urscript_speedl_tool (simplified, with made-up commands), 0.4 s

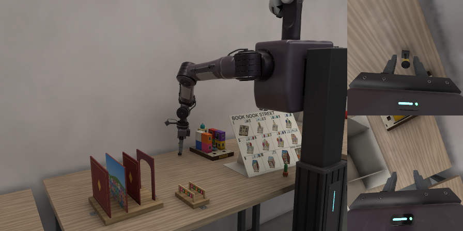R 524 291 1656, -30 95 -6, -21 0 98, 42. L 31 488 1545, -9 100 0, 4 0 100, 42. Base. Camera 532, 0 19 98, 100 2 0

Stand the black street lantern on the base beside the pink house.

right: speedl(in_tool([0.001, 0.001, 0.000, 0.00, 0.00, 0.00]), a=5)
right: rq_move(157)
left: speedl(in_tool([-0.003, 0.000, 0.048, 0.01, 0.00, -0.02]), a=5)
left: rq_move(157)
set_base([0.000, 0.000, 0.000])
